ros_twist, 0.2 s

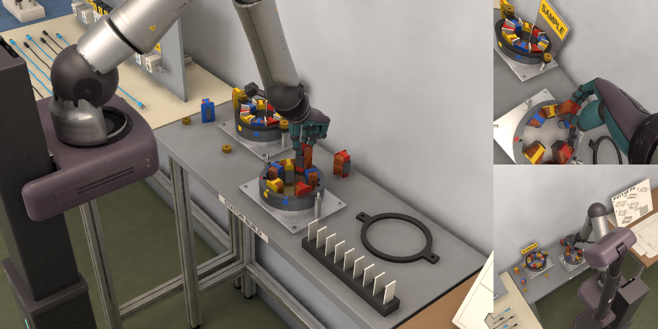R 536 -39 974, 1 0 -100, 94 34 1, 20, tips 15 29 124, 24 64 125, 6 65 125, -10 42 56, -22 41 51. Base. Camera -268 -969 1806, 46 67 -58, 81 -58 -2

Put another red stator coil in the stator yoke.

twist: {linear: {x: 0.002, y: -0.001, z: -0.052}, angular: {x: -0.02, y: 0.00, z: 0.00}}
gripper: {position: 0.006}
thumb: {thumb_x: 0.000, thumb_y: 0.000, thumb_z: 0.000}
index: {index_x: 0.000, index_y: 0.000, index_z: 0.000}
middle: {middle_x: 0.000, middle_y: 0.000, middle_z: 0.000}
ring: {ring_x: 0.000, ring_y: 0.000, ring_z: 0.000}
little: {little_x: 0.000, little_y: 0.000, little_z: 0.000}
cmd_vel: {linear: {x: 0.000, y: 0.000}, angular: {z: 0.00}}
